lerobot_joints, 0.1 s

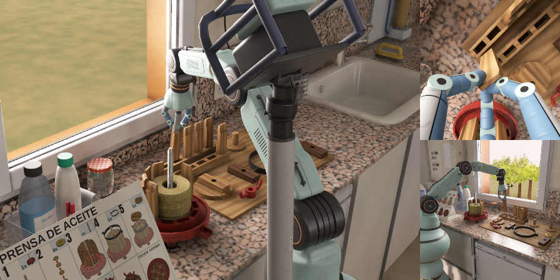R joints 21 39 60 -1 66 148, 618 -242 199, 14 -10 -98, -97 -21 -12, 7, tips 0 -14 144, -5 5 140, -13 2 144. Torso joints 306. Base. Camera -557 1100 1060, 55 -71 -45, -78 -63 4
{"j1.pos": 20.6, "j2.pos": 39.3, "j3.pos": 59.6, "j4.pos": -0.8, "j5.pos": 66.0, "j6.pos": 148.0, "grip.pos": 5, "thumb_x.pos": 0.0, "thumb_y.pos": -14.1, "thumb_z.pos": 144.3, "index_x.pos": -4.9, "index_y.pos": 4.6, "index_z.pos": 140.5, "middle_x.pos": -13.5, "middle_y.pos": 2.3, "middle_z.pos": 143.9, "t1.pos": 305.6, "forward.pos": 0.0, "left.pos": 0.0, "turn_left.pos": 0.0}

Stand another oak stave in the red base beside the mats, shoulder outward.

{"j1.pos": 20.0, "j2.pos": 36.6, "j3.pos": 64.1, "j4.pos": -0.3, "j5.pos": 64.6, "j6.pos": 139.3, "grip.pos": 19, "thumb_x.pos": -1.0, "thumb_y.pos": 12.0, "thumb_z.pos": 126.9, "index_x.pos": -25.2, "index_y.pos": -14.3, "index_z.pos": 115.9, "middle_x.pos": 19.1, "middle_y.pos": -11.3, "middle_z.pos": 118.2, "t1.pos": 305.6, "forward.pos": 0.0, "left.pos": 0.0, "turn_left.pos": 0.0}
